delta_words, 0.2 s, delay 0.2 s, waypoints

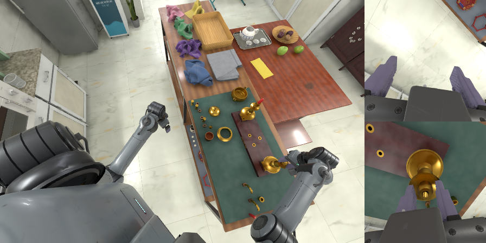R 542 763 65, 0 100 0, 70 0 -72, 35. L -123 812 296, 0 100 0, 70 0 -72, 94. Base. Camera 977, 0 93 37, 100 0 0

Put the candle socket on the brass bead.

R up 7 near 1 tipaway 0 close 1 L up 1 B500500500
